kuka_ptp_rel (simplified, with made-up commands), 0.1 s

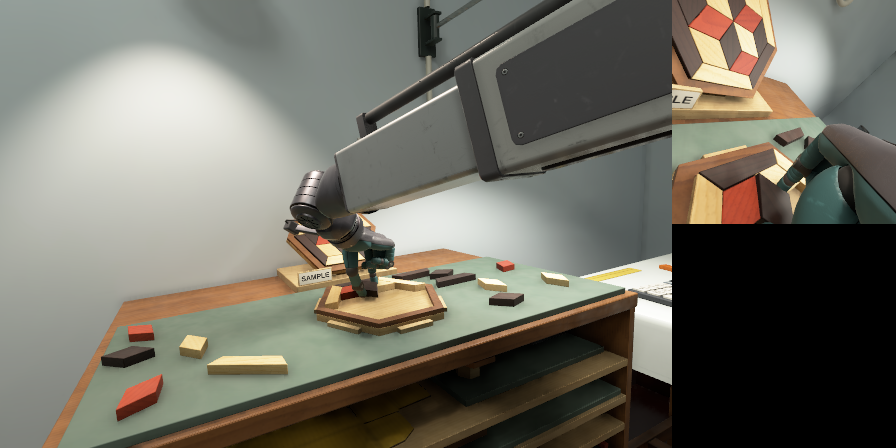R joints -5 76 155 -51 -72 93, 722 -87 876, 6 -20 -98, 28 -94 21, 13, tips 14 20 122, 15 64 122, 7 33 70, -8 29 65, -17 31 57. Torso joints 700. Base. Camera 223 323 1077, 82 -56 -13, -57 -82 -6

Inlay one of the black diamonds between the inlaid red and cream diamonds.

PTP_REL {A1 -0.05, A2 -0.04, A3 0.1, A4 -0.01, A5 -0.01, A6 0.06}
GRIP(0.0)
SET_thumb({thumb_x -0.3, thumb_y -6.9, thumb_z 1.5})
SET_index({index_x -0.6, index_y 5.0, index_z 1.0})
